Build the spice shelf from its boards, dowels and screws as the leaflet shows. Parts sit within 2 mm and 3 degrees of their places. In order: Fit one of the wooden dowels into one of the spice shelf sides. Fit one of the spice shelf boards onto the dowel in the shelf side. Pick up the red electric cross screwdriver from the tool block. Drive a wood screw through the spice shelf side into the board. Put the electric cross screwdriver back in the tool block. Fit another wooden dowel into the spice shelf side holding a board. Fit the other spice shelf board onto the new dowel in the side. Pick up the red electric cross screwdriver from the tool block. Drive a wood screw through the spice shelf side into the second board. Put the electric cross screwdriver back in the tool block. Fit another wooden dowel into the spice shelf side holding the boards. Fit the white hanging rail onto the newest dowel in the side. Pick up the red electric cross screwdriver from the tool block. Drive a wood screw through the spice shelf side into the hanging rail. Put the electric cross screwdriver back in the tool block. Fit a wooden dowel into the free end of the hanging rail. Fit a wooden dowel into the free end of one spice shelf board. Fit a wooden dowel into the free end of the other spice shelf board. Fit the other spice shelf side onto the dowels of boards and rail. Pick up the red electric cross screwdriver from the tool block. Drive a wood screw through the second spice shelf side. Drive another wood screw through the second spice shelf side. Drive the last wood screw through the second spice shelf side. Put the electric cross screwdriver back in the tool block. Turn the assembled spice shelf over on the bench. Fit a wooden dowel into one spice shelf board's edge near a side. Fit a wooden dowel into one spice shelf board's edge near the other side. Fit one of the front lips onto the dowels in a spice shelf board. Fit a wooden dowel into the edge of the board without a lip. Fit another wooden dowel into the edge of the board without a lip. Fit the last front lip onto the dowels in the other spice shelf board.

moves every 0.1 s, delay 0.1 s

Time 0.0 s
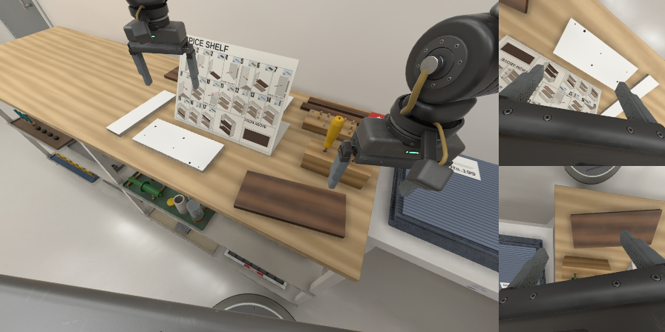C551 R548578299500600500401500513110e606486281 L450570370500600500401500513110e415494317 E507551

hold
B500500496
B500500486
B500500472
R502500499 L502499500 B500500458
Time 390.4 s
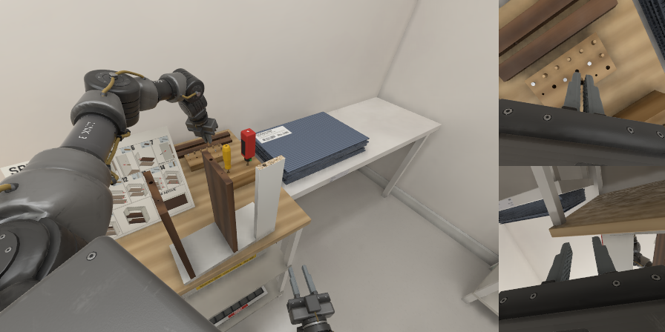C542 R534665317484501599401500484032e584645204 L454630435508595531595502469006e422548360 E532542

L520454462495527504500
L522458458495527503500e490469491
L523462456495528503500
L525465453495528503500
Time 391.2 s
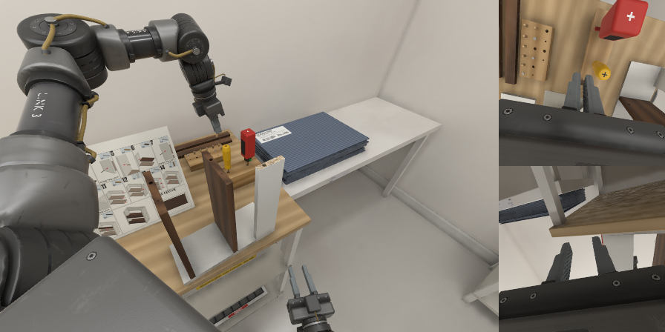C542 R534665317484501599401500484032e584645204 L473596399516598509542502409006e416522352 E532542

L528474448496528498500
L528476448496528498500
L529476446497529497500
L529477446497529496500
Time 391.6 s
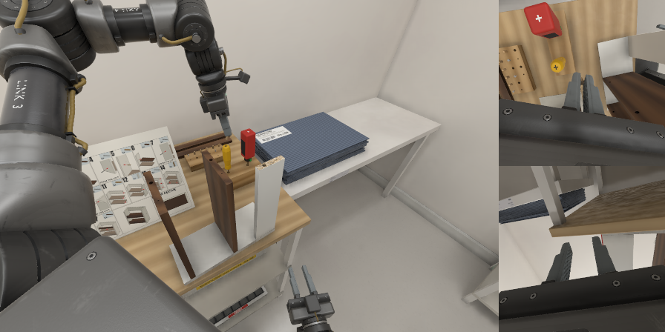C542 R534665317484501599401500484032e584645204 L483587381519598500509498400006e416516349 E532542

L529478447498528496500
L529478446498527495500e509485494
L530478445498528494500
L529478447498528493500
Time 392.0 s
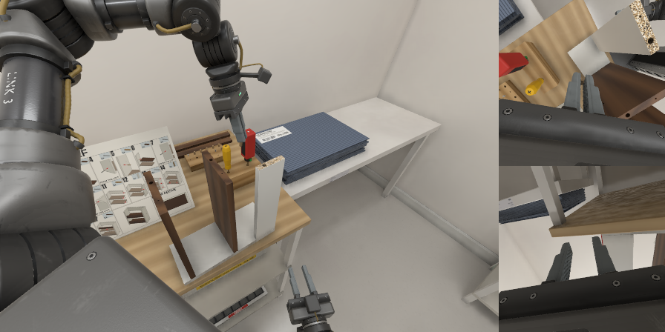C542 R534665317484501599401500484032e584645204 L494577359523597490471497404006e419510347 E532542

L526480452498525494500
L520484462498520495500
L514489473498514496500
L508494486499507497500
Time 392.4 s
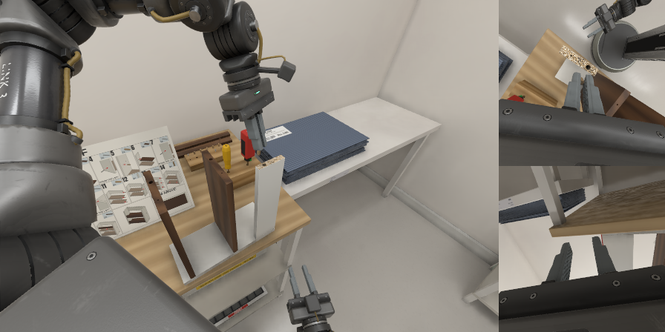C542 R534664317484501599401500484032e584645204 L504569341525595480440499420006e423506346 E532542

hold
hold
hold
L500504499
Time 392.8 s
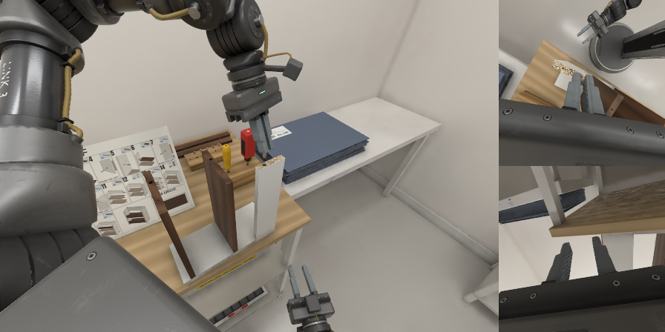C542 R534664317484501599401500484032e584645204 L506568337526594478436500424006e424505346 E532542

L501509499
L501512499
L500512500
L500511500
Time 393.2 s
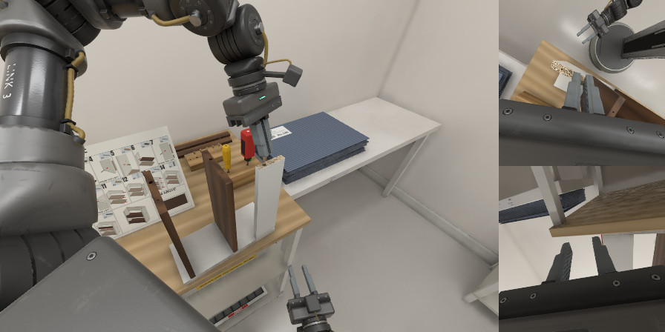C542 R534664317484501599401500484032e584645204 L507571337526594478435500424006e424507347 E532542

L500510500e500502501
L500509500
L500508500
L501511500
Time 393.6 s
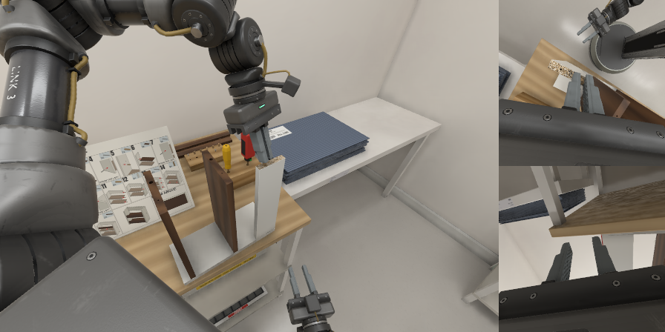C542 R534664317484501599401500484032e585645204 L507575337527594478436501424006e424508348 E532542

L500512500
L500511500
hold
hold
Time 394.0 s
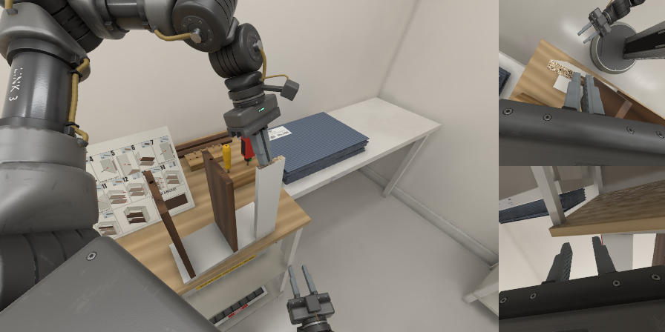C542 R534664317484501599401500484032e584645204 L507576337527594478436501424006e424509349 E532542

hold
L500507501
L500506501
L500505501
L500503500500500501510
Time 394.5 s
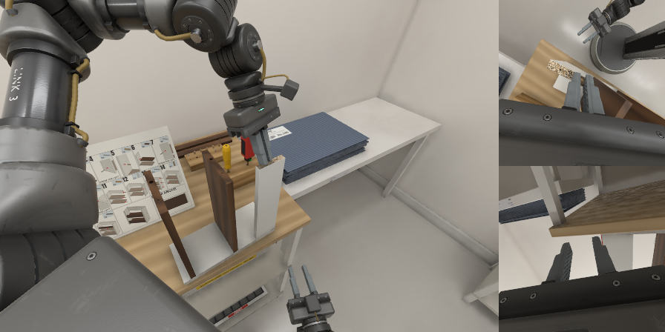C542 R534664317484501599401500484032e584645204 L506576337527594478436500424006e424509349 E532542

L500503500500500501509
hold
hold
L500499500
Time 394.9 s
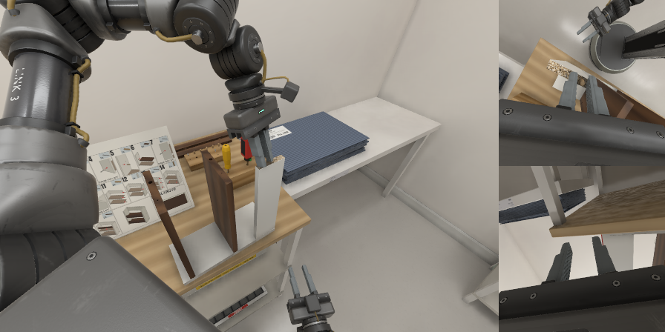C542 R534664317484501599401500484032e584645204 L506577337526594478435500424015e424509348 E532542

L500496500
L501493500
L501490500
L500490500
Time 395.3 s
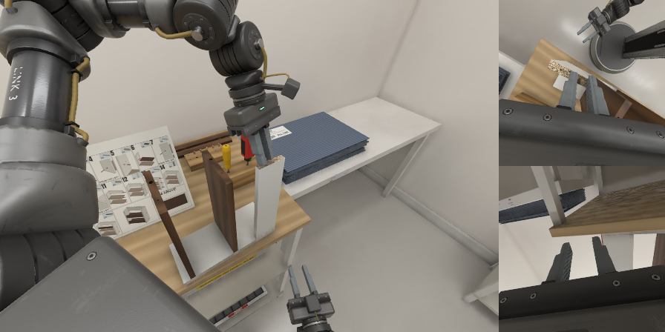C542 R534664317484501599401500484032e584645204 L507574337526594478436500424015e424508348 E532542

hold
hold
L500500500
L500500500500500500485
hold
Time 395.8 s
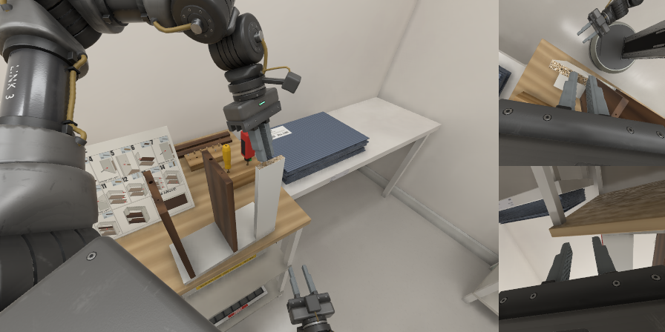C542 R534664317484501599401500484032e584645204 L506573337526594478436500424015e424507347 E532542

hold
hold
L500501500
L500503500
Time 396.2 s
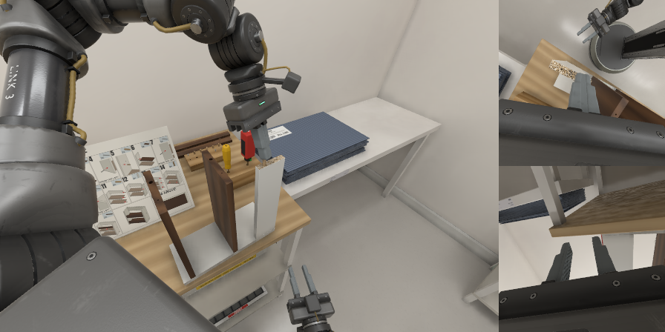C542 R534664317484501599401500484032e584645204 L506573337526594478436500424000e424507347 E532542

L500506500
L500510500
L500514500
L500519500
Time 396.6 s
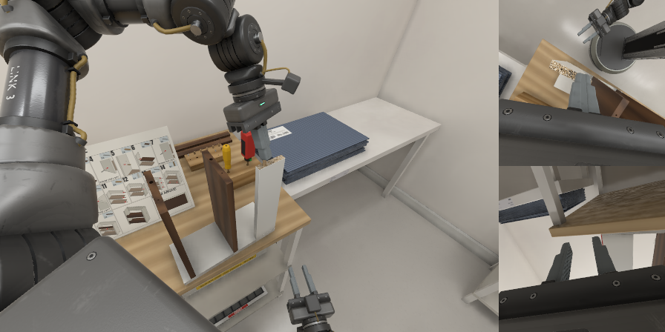C542 R534664317484501599401500484032e584645204 L507573337527594478436501424000e424508348 E532542

L499522500
L499524501
L499524501
hold
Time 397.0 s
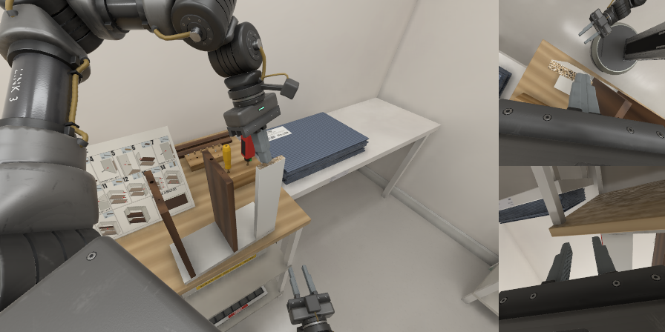C542 R534664317484500599401500484032e584645205 L507576338528594479436502423000e424510349 E532542

L499521501
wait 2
L499522501
L499524501
hold
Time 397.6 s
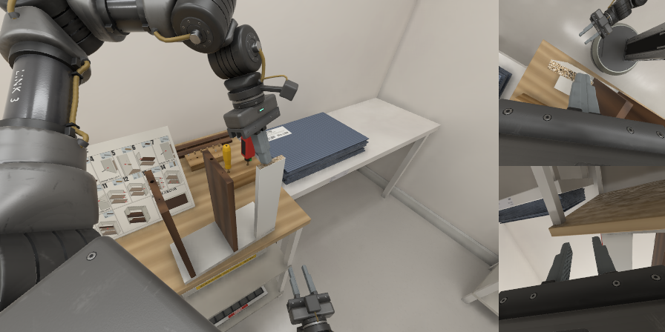C541 R534664317484500599401500484032e584645205 L507576338528594479436502423000e424510350 E532542

L499525502
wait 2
L499521502
L499518502
L499511501
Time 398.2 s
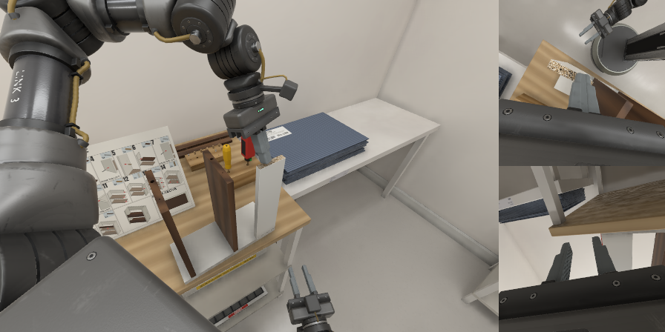C541 R534664317484500599401500484032e584645205 L507576338528594479436502423000e424511350 E532542

L499503501
L498494503499498503500e502491496
L495487507500495503500
L486488519500487505500
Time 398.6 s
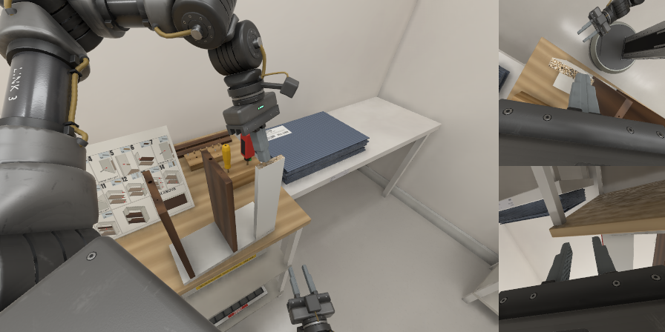C542 R534664317484501599401500484032e584645204 L505573338525594478438499422000e424507347 E532542

L477496531499478508500
L470507542499472509500e490501498
L467515547499469510500e490497496
L465520549500467510500e492500497
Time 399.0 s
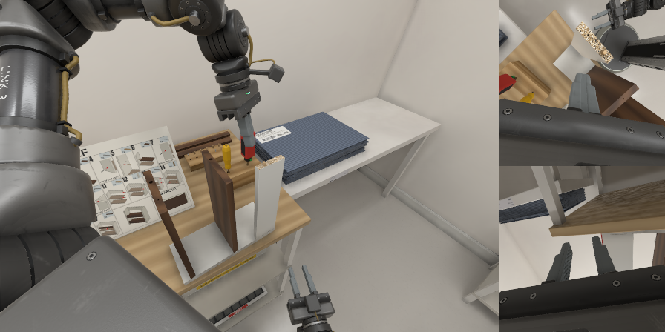C542 R534664317484501599401500484032e584645204 L496574351522596484464493407000e421507346 E532542

L465522549501465510522e494506501
L465525549502464510500e495512505
L465528549502463509500e497513507
L466530548503464508500
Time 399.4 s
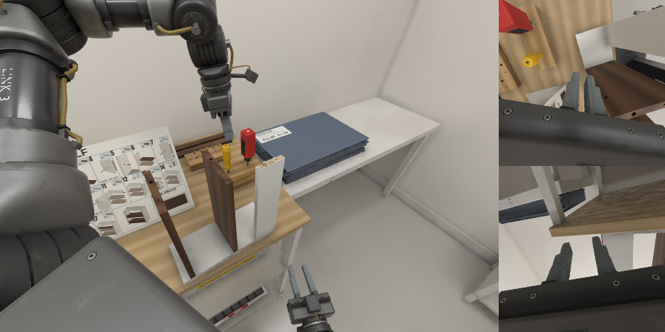C542 R534664317484501599401500484032e584645204 L482583371514599493513491401016e418509347 E532542

L467530546504465507500
L468531545505465506500
L467534545505464505500
L468536545506463504500
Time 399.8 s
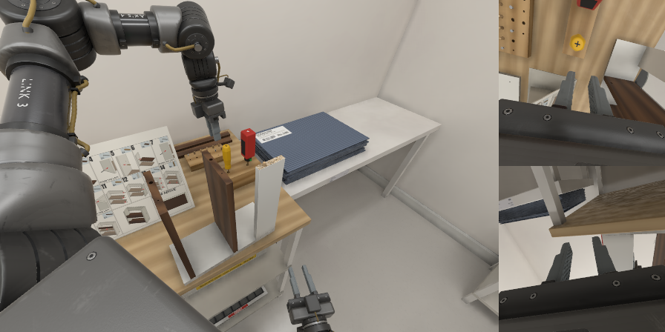C542 R534664317484501599401500484032e584645204 L469595389506600503559498419022e417516350 E532542

L468538545507463503500
L469538543507464502500
L471537541508466502500
L472538540509465501500
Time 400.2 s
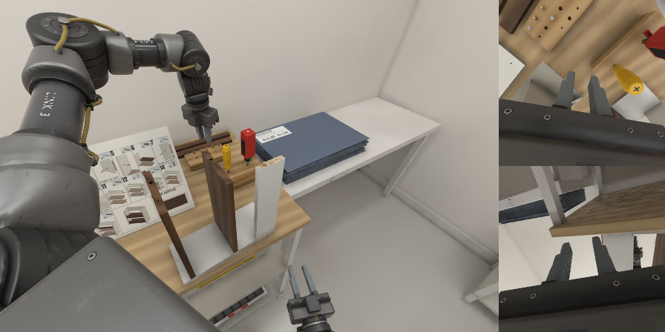C542 R534664317484501599401500484032e584645204 L456610407499599511591506458022e418526354 E532542

L472540541510464500500
L471542541511464499500
L471543541511464498500
L473542538511466498500
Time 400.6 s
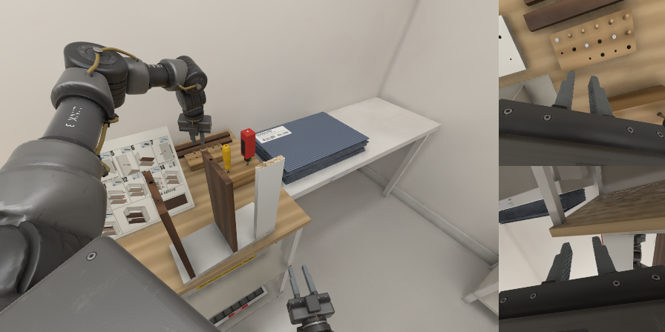C542 R534664317484501599401500484032e584645204 L445626423490597521599508507022e421538358 E532542

L477538533511470497500
L483530525509477498500
L487521518507484498500
L494511510504491499500
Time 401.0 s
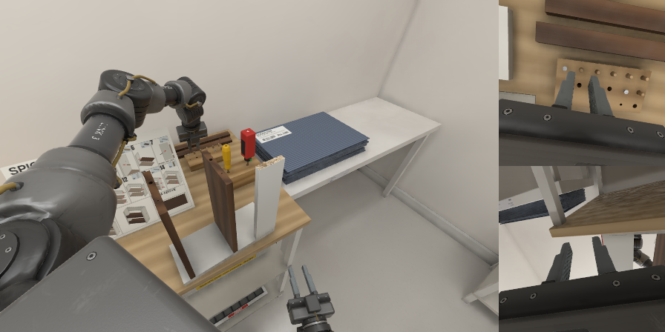C542 R534665317484501599401500484032e584645204 L436640435484595528589502545022e428551361 E532542

hold
hold
hold
L500503500501500500500
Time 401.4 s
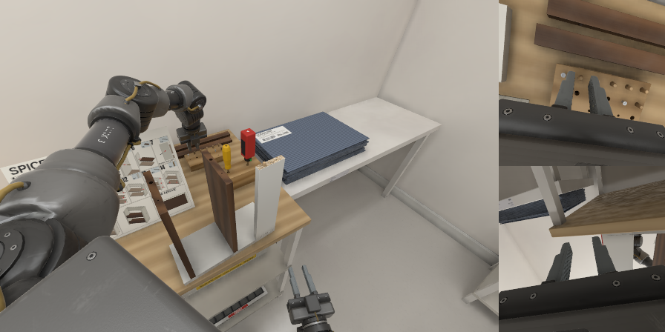C542 R534664317484501599401500484032e584645204 L435642436483594529587501549022e430554361 E532542

L499506501
L499511500
L500513500
L500512500
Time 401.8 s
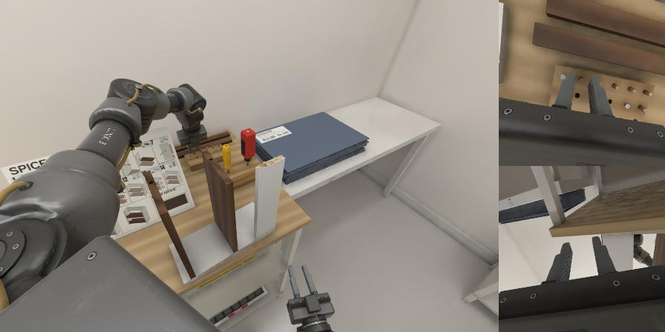C542 R534664317484501599401500484032e584645204 L435646437483594530587500550022e430557361 E532542

L500509500
hold
hold
hold
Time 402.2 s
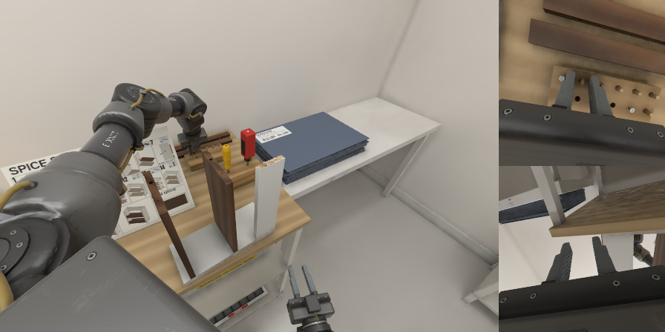C542 R534664317484501599401500484032e584645204 L434648437483594530587500550022e430559362 E532542

L500500500500500500478
hold
hold
hold
hold
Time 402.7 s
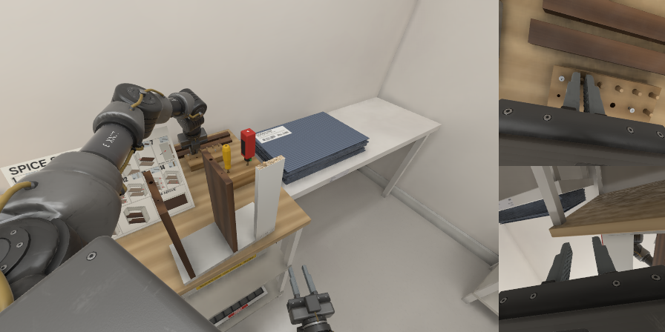C542 R534665317484501599401500484032e584645204 L434648437483594530587500550007e431559361 E532542

hold
hold
hold
L500496500
L500492500
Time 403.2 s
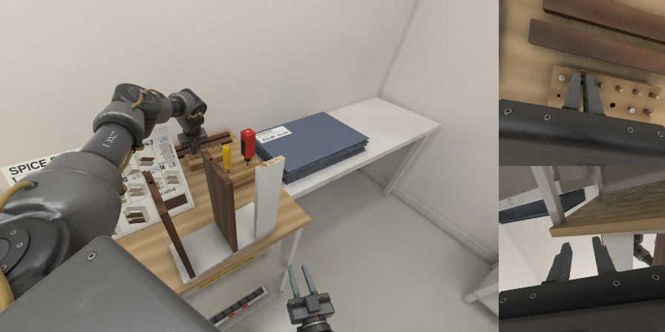C542 R534665317484501599401500484032e584645204 L434648437483594530587500550006e431559362 E532542

L500485500
L501479498500501500500
L506468495499506499500
L511459490498511498500
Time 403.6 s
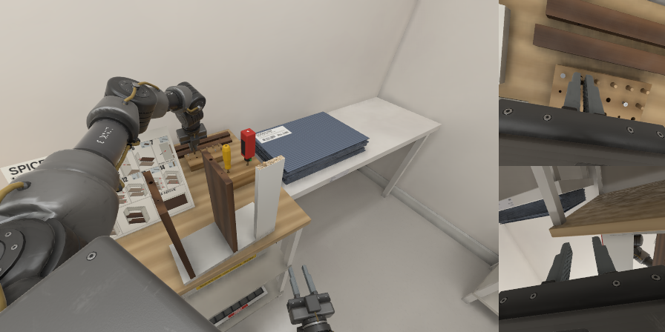C542 R534665317484501599401500484032e584645204 L435641436483594530588500548006e429555361 E532542

L519452483497519496500
L525449476496525495500
L528449471495529495500
L528449469495531496500
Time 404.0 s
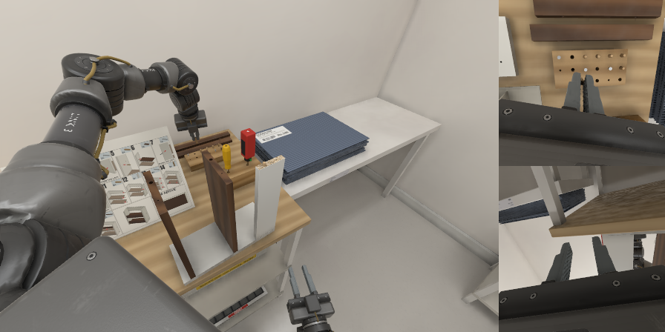C542 R534664317484501599401500484032e584645204 L444620428499596529598496517006e415539357 E532542

L526452469496531496500
L525454469497530496500e483475487
L524456467498530496500e486475487
L524454463498532497500e487478487
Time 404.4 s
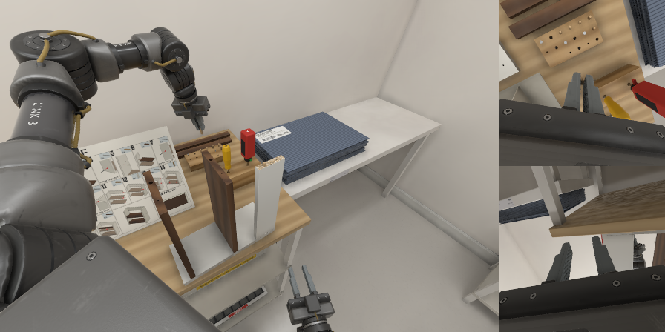C542 R534665317484501599401500484032e584645204 L455601415515596522596491475006e408529351 E532542

L524455459499535497500e487482487
L524456457500536497500e489483488
L522460455501537497500e490479486
L520464455501537497500e492478486
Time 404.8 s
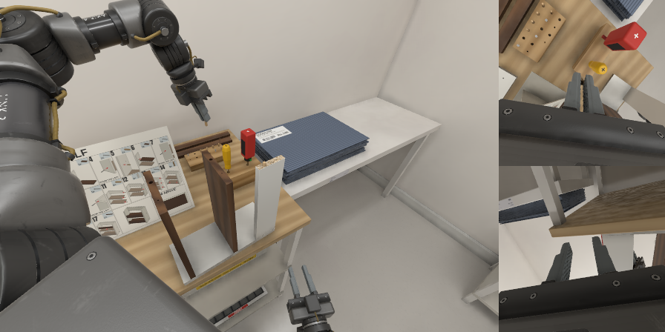C542 R534664317484501599401500484032e584645204 L463585400526595514577488437006e403523347 E532542

L518469455501536497500e493482488
L516474455501535497500e494487490
L515479453502536498500e494487489
L513482452503537498500e495485488
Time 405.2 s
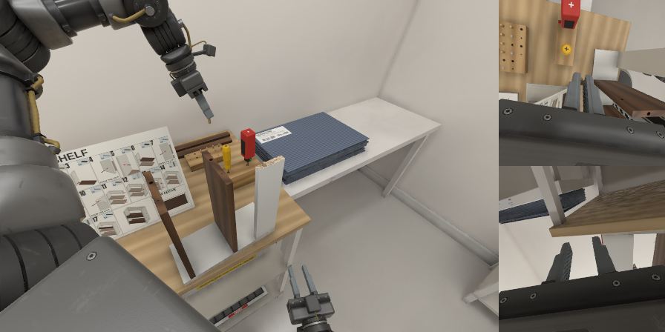C542 R534665317484501599401500484032e584645204 L470573382534594502537489408006e400516342 E532542

L512486451504538498500e494488489
L510490450504537498500e495492492
L508495449503537498500e496495494
L505497451503537498500
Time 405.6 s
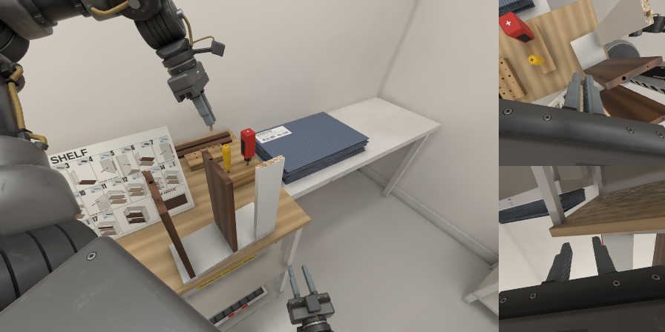C542 R534664317484501599401500484032e584645204 L474568360533594489480495402006e397511337 E532542

L503500454503535499500
L502502458503531499500
L501503467502524500500
L501503477501517500500
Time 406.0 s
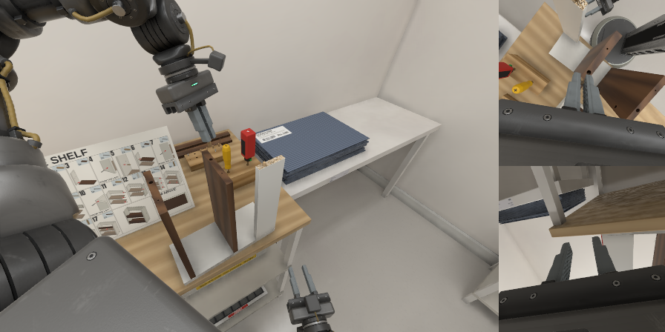C542 R534664317484501599401500484032e584645204 L475568345528594481444500417006e396510336 E532542

L501501489500509500500
hold
L500500500
hold
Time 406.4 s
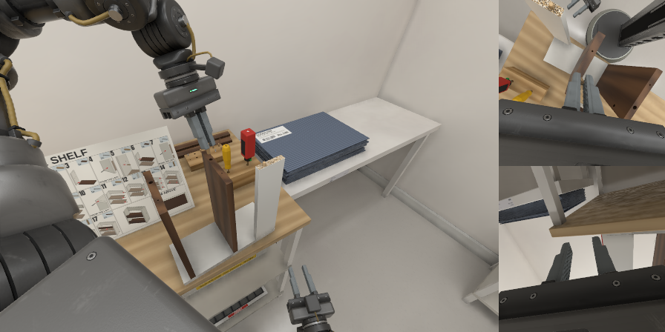C542 R534664317484501599401500484032e584645204 L475568341526594478435501424006e397510336 E532542

hold
L500504500
L500508502
L501511502
L501512502
